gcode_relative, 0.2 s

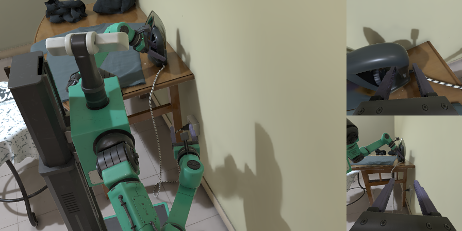R 298 43 791, 12 99 -11, 99 -13 -6, 54. L 344 556 798, 71 9 -70, -12 -96 -25, 46. Camera 114 -929 1661, 13 77 -63, 97 -24 -10

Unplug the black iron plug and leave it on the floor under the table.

T2 G91 G1 X-11.6 Y-2.8 Z10.4 A-0.4 B-0.6 C2.5 S46.0
